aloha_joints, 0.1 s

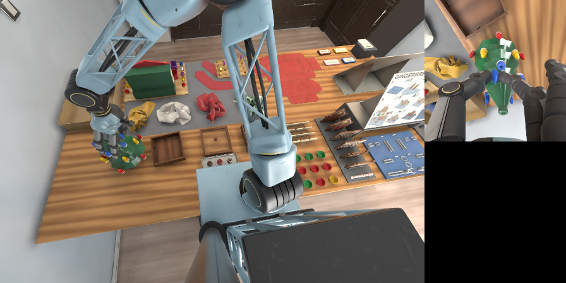R joints -14 35 57 111 -37 45 -66, 386 548 1046, 1 16 -99, -91 41 6, 9, tips 0 -18 175, 30 98 175, 0 15 178, -30 96 176. Torso joints 525. Base. Camera 1 194 1655, 43 -7 -90, -16 -99 0
[-0.245, 0.610, 0.992, 1.937, -0.646, 0.778, -1.159, 0.06, 0.000, -0.018, 0.175, 0.030, 0.098, 0.175, 0.000, 0.015, 0.178, -0.030, 0.096, 0.176, 0.525, 0.000, 0.000, 0.000]

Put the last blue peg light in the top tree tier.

[-0.293, 0.633, 0.971, 1.927, -0.664, 0.759, -1.130, 0.00, 0.000, -0.010, 0.172, 0.030, 0.098, 0.175, 0.000, 0.001, 0.172, -0.030, 0.095, 0.176, 0.525, 0.000, 0.000, 0.000]
